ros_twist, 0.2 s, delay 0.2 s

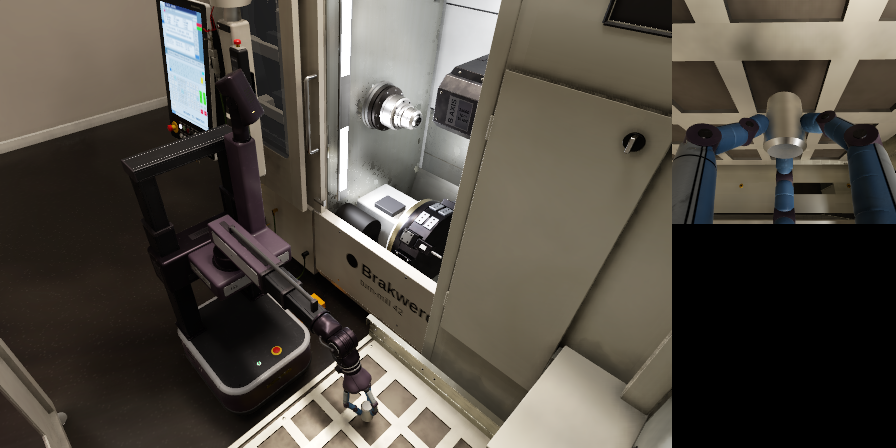R 811 -8 79, 47 -1 -88, 45 86 23, 36, tips 0 -25 146, 23 13 146, -22 13 146. Camera 1235 -539 1363, -57 53 -63, 68 74 1

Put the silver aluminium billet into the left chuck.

twist: {linear: {x: 0.002, y: 0.000, z: 0.099}, angular: {x: 0.00, y: 0.00, z: 0.00}}
gripper: {position: 0.021}
thumb: {thumb_x: 0.000, thumb_y: 0.000, thumb_z: 0.000}
index: {index_x: 0.000, index_y: 0.000, index_z: 0.000}
middle: {middle_x: 0.000, middle_y: 0.000, middle_z: 0.000}
